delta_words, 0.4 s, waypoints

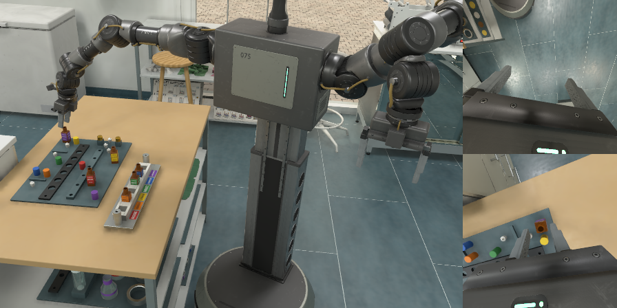R -683 885 1649, -25 97 4, 19 0 98, 41. L 368 508 790, 0 100 0, 89 0 -46, 110. Base. Camera 990, 2 52 85, 100 -4 0

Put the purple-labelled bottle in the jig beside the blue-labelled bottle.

R left 2 down 51 ccw 1 L right 1 B500500500
